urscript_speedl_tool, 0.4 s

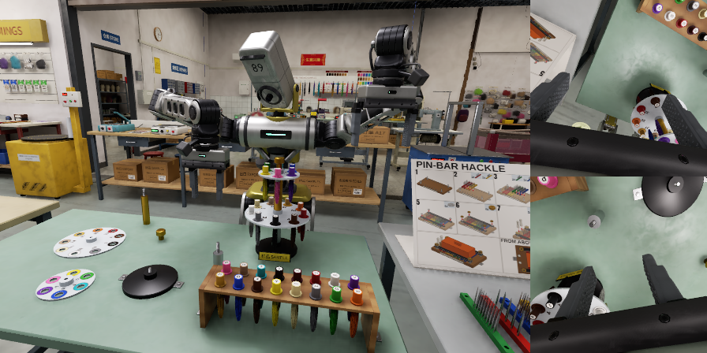R -146 237 699, 0 100 1, -99 -1 17, 56. L 267 82 645, 0 100 -1, -100 0 -7, 110. Base. Camera 477, 1 26 97, 100 -2 0

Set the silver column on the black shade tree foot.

speedl(in_tool([0.073, -0.076, 0.180, 0.01, 0.01, 0.00]), a=5) # right
rq_move(153) # right
speedl(in_tool([0.000, 0.000, 0.000, 0.00, 0.00, 0.00]), a=5) # left
rq_move(0) # left
set_base([0.000, 0.000, 0.000])
